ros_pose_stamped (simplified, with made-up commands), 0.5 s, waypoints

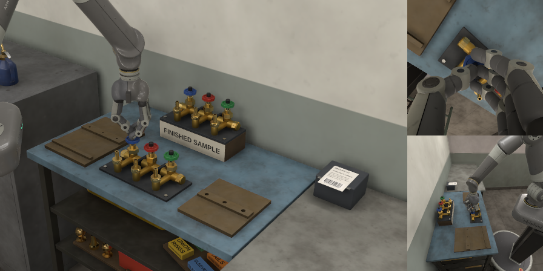R 476 210 129, 1 1 -100, 98 -21 0, 0, tips 0 -7 174, 30 2 175, 0 11 178, -30 2 175. Base. Camera 324 -1283 917, 22 85 -48, 97 -24 2
pose: {position: {x: 0.4758, y: 0.2096, z: 0.1285}, orientation: {x: -0.779, y: -0.627, z: -0.005, w: 0.002}}
gripper: {position: 0.0000}
thumb: {thumb_x: 0.0000, thumb_y: -0.0074, thumb_z: 0.1736}
index: {index_x: 0.0303, index_y: 0.0018, index_z: 0.1754}
middle: {middle_x: 0.0000, middle_y: 0.0107, middle_z: 0.1780}
ring: {ring_x: -0.0303, ring_y: 0.0018, ring_z: 0.1754}
base: {forward: 0.0000, left: 0.0000, turn_left: 0.000}

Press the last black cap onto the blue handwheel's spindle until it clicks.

pose: {position: {x: 0.4778, y: 0.2091, z: 0.1245}, orientation: {x: -0.779, y: -0.627, z: -0.001, w: -0.002}}
thumb: {thumb_x: 0.0000, thumb_y: -0.0061, thumb_z: 0.1736}
index: {index_x: 0.0303, index_y: 0.0046, index_z: 0.1764}
middle: {middle_x: 0.0000, middle_y: 0.0038, middle_z: 0.1764}
ring: {ring_x: -0.0303, ring_y: 0.0046, ring_z: 0.1765}
base: {forward: 0.0002, left: 0.0000, turn_left: -0.001}
